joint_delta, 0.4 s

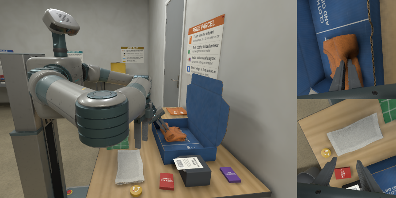R joints 86 57 -85 134 -91 92 -73, 443 -260 932, 0 0 -100, 50 86 0, 59. L joints 76 28 -101 114 -146 80 5, 645 87 809, 59 0 -81, -81 0 -59, 8. Torso joints 679. Base. Camera 386 -908 1302, 13 96 -26, 99 -13 1

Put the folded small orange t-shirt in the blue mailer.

R501500501500502501500500 L515504492559489543536497 T499
